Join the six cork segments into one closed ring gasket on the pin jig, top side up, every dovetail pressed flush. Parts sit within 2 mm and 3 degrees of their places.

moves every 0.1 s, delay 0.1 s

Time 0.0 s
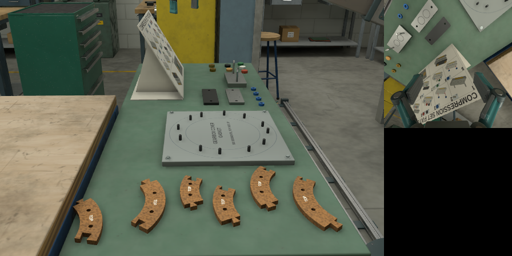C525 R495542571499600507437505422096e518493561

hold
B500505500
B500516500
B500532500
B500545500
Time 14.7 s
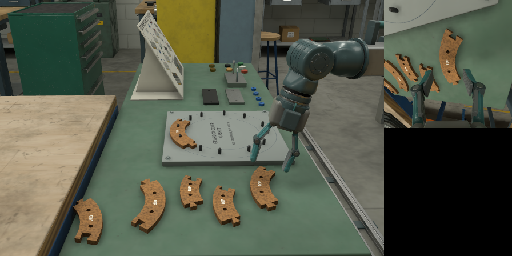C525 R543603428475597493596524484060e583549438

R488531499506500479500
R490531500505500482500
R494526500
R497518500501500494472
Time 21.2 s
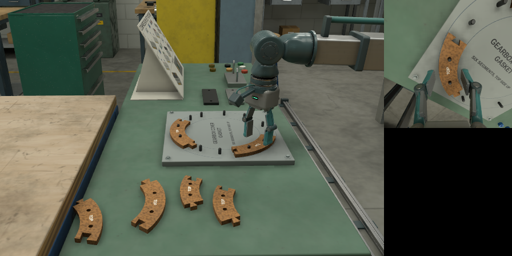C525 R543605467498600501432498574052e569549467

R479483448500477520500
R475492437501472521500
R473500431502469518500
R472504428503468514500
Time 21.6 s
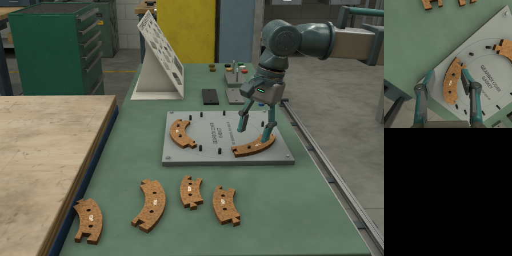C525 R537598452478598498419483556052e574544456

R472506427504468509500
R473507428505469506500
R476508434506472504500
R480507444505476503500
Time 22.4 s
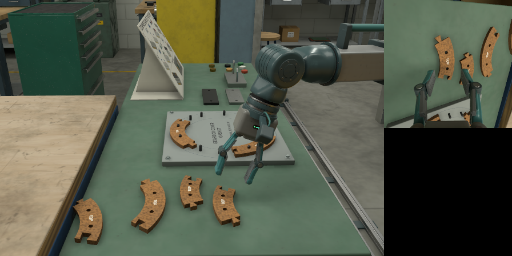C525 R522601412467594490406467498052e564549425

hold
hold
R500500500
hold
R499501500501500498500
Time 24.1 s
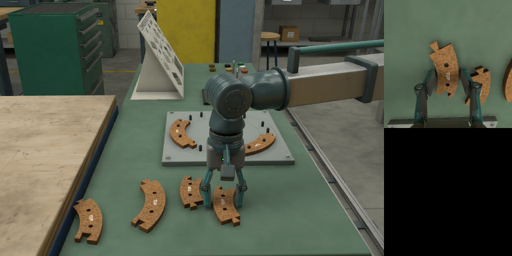C525 R517616411500600500400500500049e541558418

hold
hold
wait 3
R500492500
R501483501500501500500
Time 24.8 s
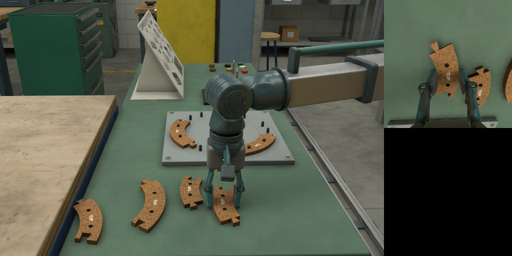C525 R517616411500600500400500500041e541558418

R503470507499507501500
R506461514499514502500
R510455526496526508500
R515455536493536514500
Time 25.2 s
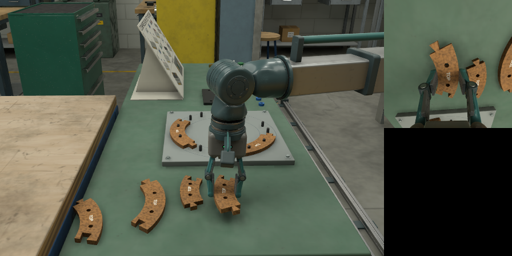C525 R517608413499600500400499507041e542552420

R520463547489546519500
R522475554486552520500
R524486558485556516500
R525494559485557509500
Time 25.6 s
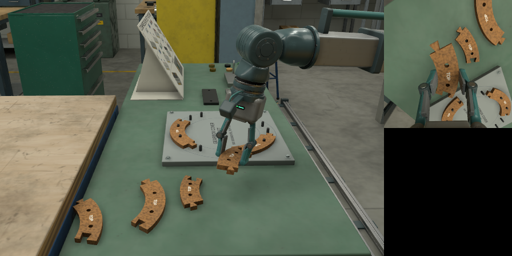C525 R523595426479598494416485552041e559542435

R525498560485557503500
R525500560485557499500
R525500560485557498500
R526500560485557498500
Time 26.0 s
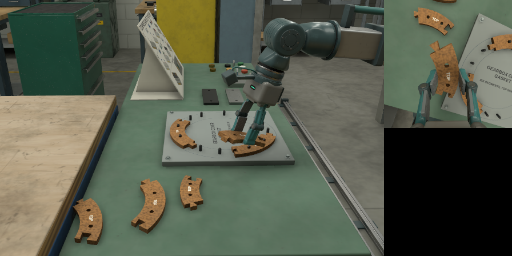C525 R531594446468595495467494594041e574542452

R526500560485557498500
R526500560485557497500
R527501560486558493500
R527503559487558488500
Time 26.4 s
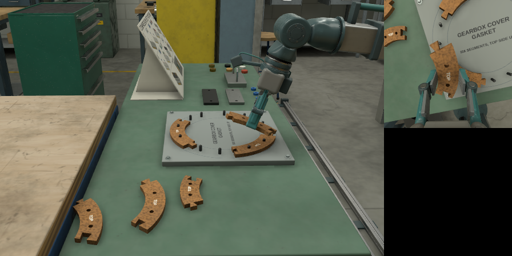C525 R541594469469595499539513591041e584542471

R527507558489557483500
R526512556491555479500
R523520549494549480500
R519525540496541483500
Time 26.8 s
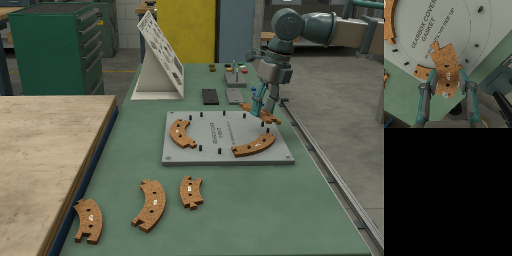C525 R550596488488599501588510547041e581543486

R513527528498528490500
R508526517499517495500
R504520508500508498500
R502514503
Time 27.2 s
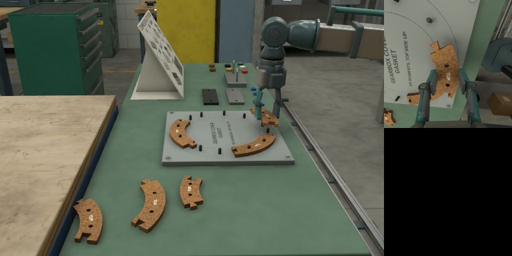C525 R554604497500600500598500518041e579548492

R500507501
hold
hold
hold
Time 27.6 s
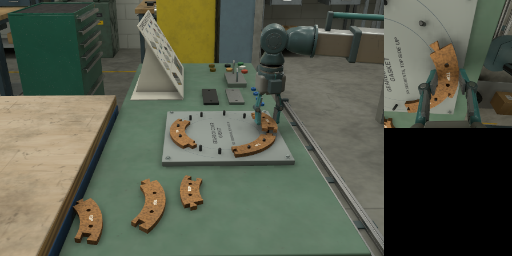C525 R554608498501600500599499515041e579551493

hold
R499502500
R499504500
R499506500
R499507500
R500507500
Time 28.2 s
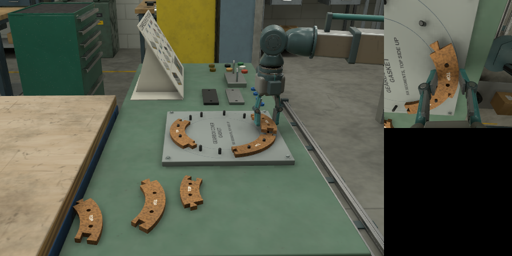C525 R554609498501600500599499515041e578552493

R500507500
R500506500
R500506500
R500506500
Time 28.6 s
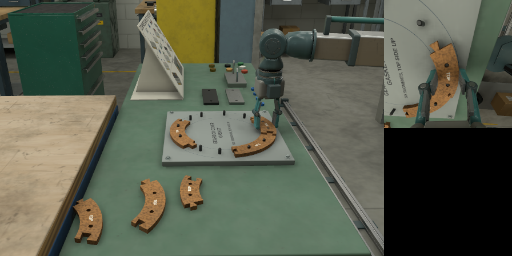C525 R554611498501600500599499515041e578555493

R500506500
hold
R500503500
hold
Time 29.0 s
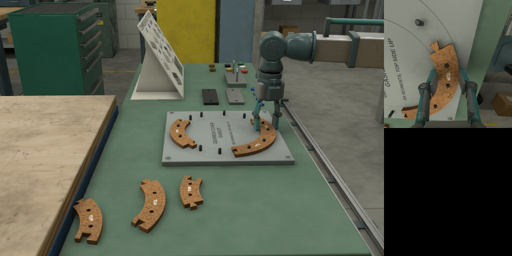C525 R554612498500600500599500515041e578556493

hold
R500502500500500500511
R500501500
hold
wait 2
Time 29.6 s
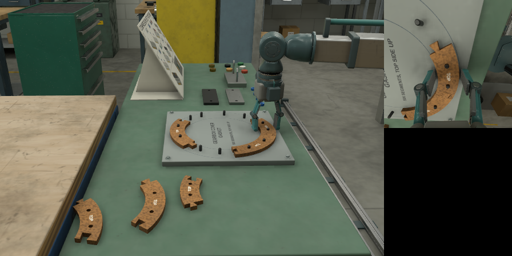C525 R554613498500600500599500515052e578556493

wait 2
R500492500500500500508
R499484499
R496472494500500502500
R491464487501501505500
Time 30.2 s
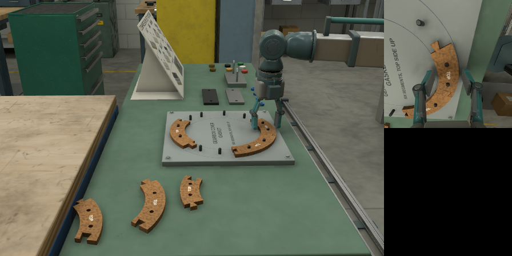C525 R554611498500600500599500515060e578554493

R482465474501502511500
R473471461501502516500
R463482445500503520500
R455491434499504521500
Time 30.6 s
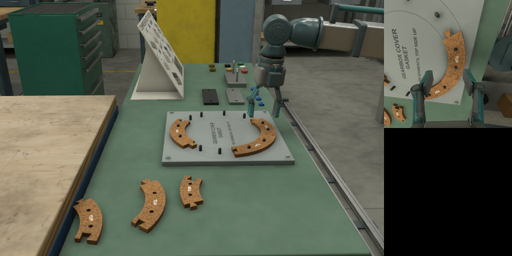C525 R548599489488599501598512513061e579544483

R450498426497504518500
R449501423495504513500
R448503422494504508500
R449505422494504505500
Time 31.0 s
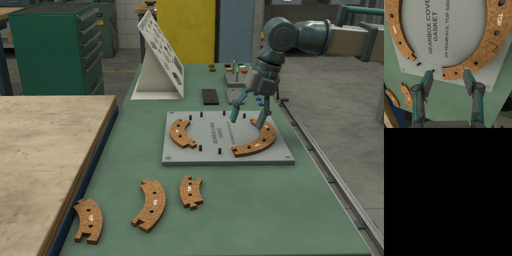C525 R534597468470596500595529509061e575545468

R449507423494503503500
R451508424494503502500
R455508431495503501500
R461507440495503500500
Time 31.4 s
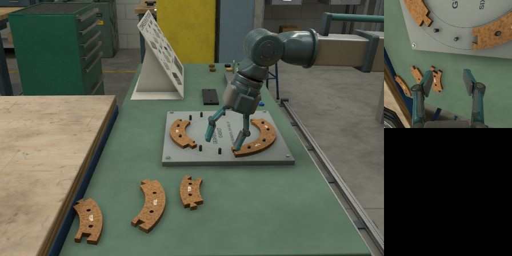C525 R515599439466594495594534502061e557548444

R471506456
R481504471
R490502484
R496500493499500501500
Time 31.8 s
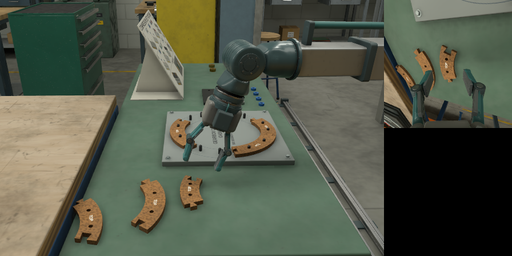C525 R505601425466594493594534499061e549549434

hold
hold
R500500500
hold
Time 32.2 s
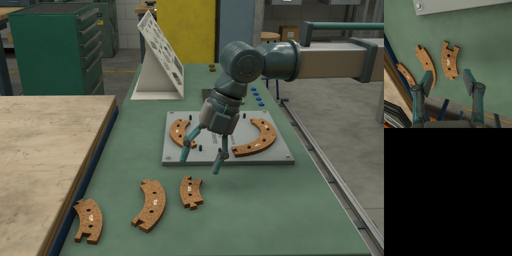C525 R505601424465593492594535499061e549549434

R498502500500500497500
R496506499502500493500
R492513498503500486500
R488521497505500478500
R486528497506500476500
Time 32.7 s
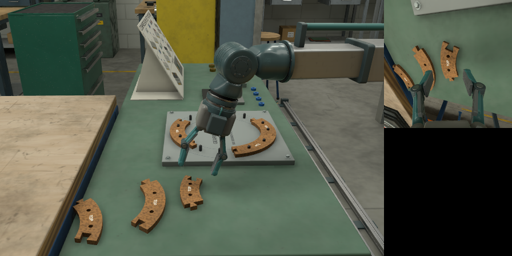C525 R503604424474597494597526499061e540550432

R487532497505500477500
R491529498504500484500
R496521499502500491500
R499514500501500496471
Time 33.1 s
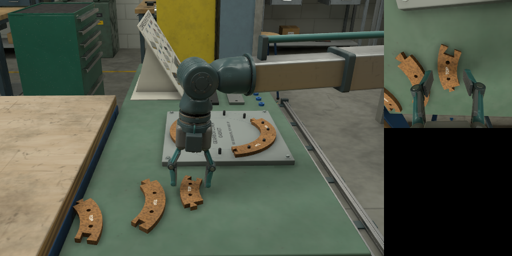C525 R499614423498600499600502500061e524557429

hold
hold
hold
hold
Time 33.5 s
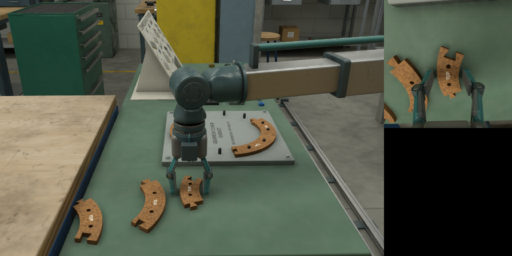C525 R499616423500600500600500500054e524559428

hold
hold
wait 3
R500492500
R500483502
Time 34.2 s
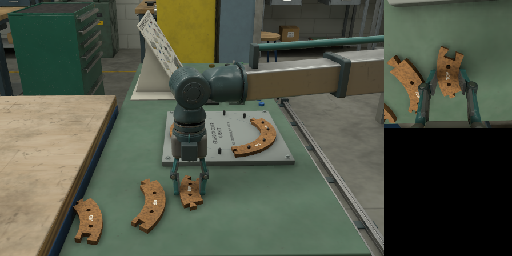C525 R499616423500600500600500500042e524558428

R500470510500503501500
R501461521499506503500
R501455538498511509500
R501455553496515516500
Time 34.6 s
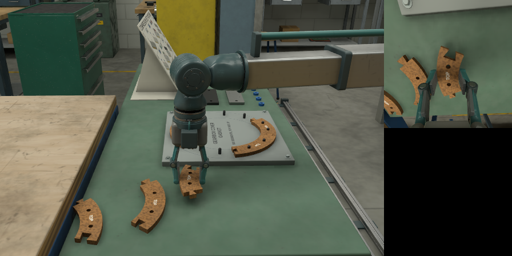C525 R499606427498600499600502496042e526548434

R501464568495519522500
R501475578495522524500
R502486584496523520500
R503493585496523514500
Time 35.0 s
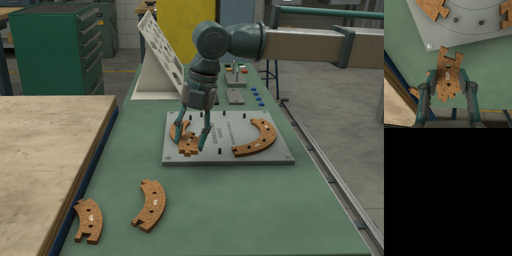C525 R500595449475597497594524474042e540542456

R503498586497523507500
R503500586497524502500
R504501586497524495500
R505503586496524488500
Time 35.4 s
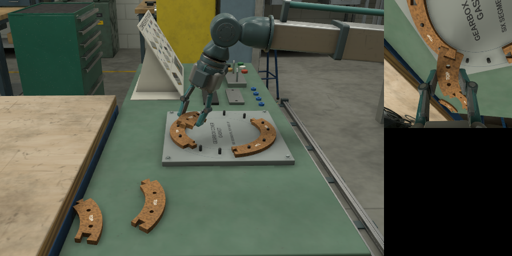C525 R501594478466594501581530449042e544542479

R505507584495523481500
R505512581495522476500
R505519571495520477500
R504525558496516482500
